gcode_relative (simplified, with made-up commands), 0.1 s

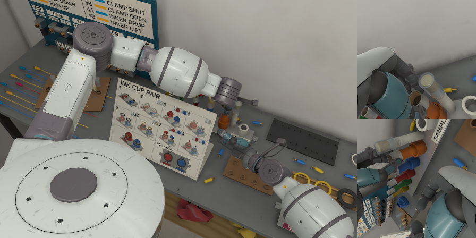R 628 4 190, -2 97 26, 45 24 -86, 11, tips 24 36 133, 26 80 136, 9 55 93. L 791 41 136, 2 1 -100, -91 -40 -2, 21, tips 22 -36 153, 35 -78 154, 8 -77 153. Base. Camera 40 -209 1059, 51 33 -80, 55 -84 1

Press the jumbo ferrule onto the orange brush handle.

T2 G91 G1 X0.0 Y0.0 Z4.6 A0.0 B0.0 C0.0 S6.3
